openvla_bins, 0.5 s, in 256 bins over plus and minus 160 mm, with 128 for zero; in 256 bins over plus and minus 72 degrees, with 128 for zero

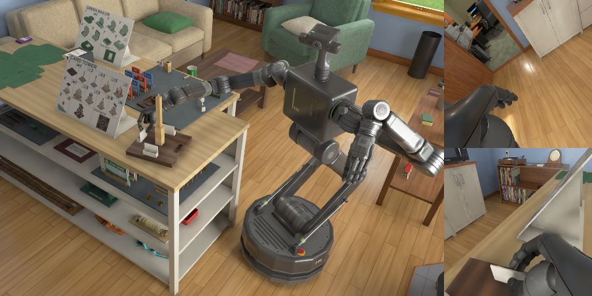R -364 -88 1913, -29 96 3, -93 -28 24, 13, tips 14 33 124, 24 60 125, 7 61 125, -10 41 59, -22 40 54. L 446 75 1425, -7 79 61, 44 -52 73, 96, tips 15 12 123, 21 -106 124, 4 -106 125, -13 -107 122, -28 -104 102. Base. Camera 1183, 7 -79 -60

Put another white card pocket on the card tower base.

130 107 112 128 128 128 36 128 128 128 128 128 128 128 128 128 128 128 130 129 127 131 128 128 128 128 128 128 255 128 128 128 128 128 128 128 128 128 128 128 128 128 128 128 128 128 128
